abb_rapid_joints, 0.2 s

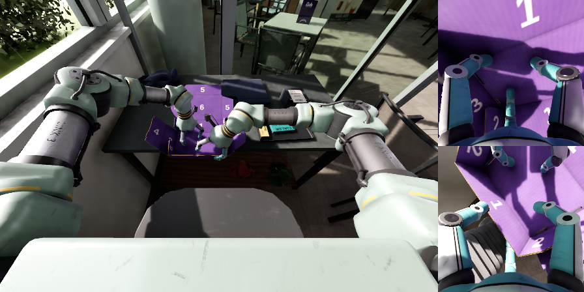R joints 77 25 -96 108 -124 61 -41, 456 44 880, 10 51 -86, 37 -82 -44, 87, tips 0 -51 147, 44 25 147, -46 24 146. L joints 91 19 -124 74 -98 69 -49, 567 147 818, 0 1 -100, 14 -99 -1, 76, tips 0 46 147, 42 -19 147, -39 -24 147. Torso joints 378. Base. Camera 93 -1 1402, 58 0 -81, 0 -100 0
T_ROB_R: MoveAbsJ [77.2,25.2,-95.6,107.7,-124.2,61.2,-41.3], vmax, fine, tool0;
T_ROB_R: g_MoveTo 86.8;
T_ROB_R: Set_thumb [0.0,-51.4,146.6];
T_ROB_R: Set_index [44.2,25.3,146.8];
T_ROB_R: Set_middle [-45.9,24.4,146.2];
T_ROB_L: MoveAbsJ [91.5,19.4,-123.9,74.3,-97.7,68.9,-49.3], vmax, fine, tool0;
T_ROB_L: g_MoveTo 75.9;
T_ROB_L: Set_thumb [0.0,45.8,147.0];
T_ROB_L: Set_index [42.3,-19.1,146.8];
T_ROB_L: Set_middle [-38.8,-23.8,146.6];
Set_torso [377.5];
Set_base [0.0,0.0,0.0];

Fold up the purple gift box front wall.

T_ROB_R: MoveAbsJ [78.8,19.8,-95.2,100.5,-124.1,70.5,-28.9], vmax, fine, tool0;
T_ROB_R: g_MoveTo 71.5;
T_ROB_R: Set_thumb [0.0,-51.7,146.6];
T_ROB_R: Set_index [44.5,25.4,146.8];
T_ROB_R: Set_middle [-35.7,20.2,145.9];
T_ROB_L: MoveAbsJ [89.6,19.0,-124.1,73.0,-97.8,67.8,-49.4], vmax, fine, tool0;
T_ROB_L: g_MoveTo 74.8;
T_ROB_L: Set_thumb [0.0,49.5,148.3];
T_ROB_L: Set_index [41.3,-19.6,148.0];
T_ROB_L: Set_middle [-33.7,-21.2,147.8];
Set_base [0.1,0.1,0.0];
